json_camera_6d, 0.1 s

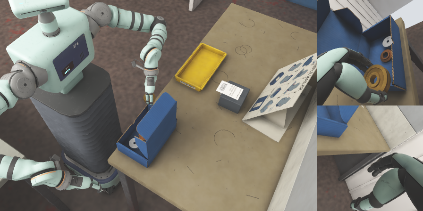R -257 306 1025, 7 57 82, 100 0 -8, 62, tips 13 2 105, 18 76 106, 4 77 105. L -42 -36 1273, 0 57 82, -4 -82 57, 49, tips 12 -7 104, 18 -69 105, 3 -69 105. Base. Camera 2063, 0 -56 -83
{"right": {"position": [-0.257, 0.306, 1.025], "rotation": [0.049, -0.822, 0.568, 0.996, 0.001, -0.084], "gripper": 0.062, "thumb": [0.013, 0.002, 0.105], "index": [0.018, 0.076, 0.106], "middle": [0.004, 0.077, 0.105]}, "left": {"position": [-0.042, -0.036, 1.273], "rotation": [-0.999, 0.033, -0.026, -0.042, -0.823, 0.566], "gripper": 0.049, "thumb": [0.012, -0.007, 0.104], "index": [0.018, -0.069, 0.105], "middle": [0.003, -0.069, 0.105]}, "base": [0.000, 0.000, 0.000]}

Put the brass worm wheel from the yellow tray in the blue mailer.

{"right": {"position": [-0.257, 0.306, 1.025], "rotation": [0.049, -0.822, 0.567, 0.996, 0.001, -0.084], "gripper": 0.062, "thumb": [0.013, 0.002, 0.105], "index": [0.017, 0.076, 0.105], "middle": [0.004, 0.077, 0.105]}, "left": {"position": [-0.041, -0.007, 1.264], "rotation": [-0.997, 0.061, -0.046, -0.077, -0.822, 0.564], "gripper": 0.035, "thumb": [0.014, -0.024, 0.103], "index": [0.018, -0.056, 0.104], "middle": [0.003, -0.066, 0.104]}, "base": [0.000, 0.000, 0.000]}
